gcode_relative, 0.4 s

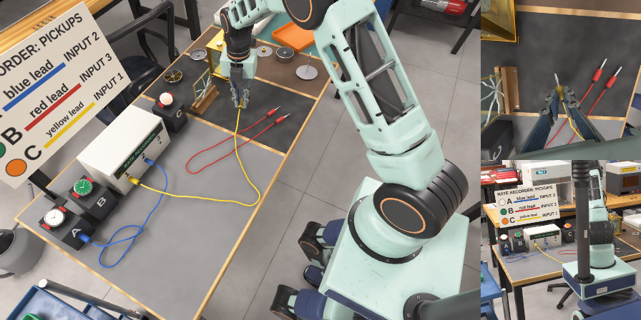R 518 -261 55, 0 -1 -100, -95 -32 1, 12. Base. Camera 171 332 745, 29 -47 -83, -87 -48 -3

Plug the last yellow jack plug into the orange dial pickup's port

G91 G1 X15.9 Y55.1 Z22.6 A0.5 B0.1 C26.6 S6.9
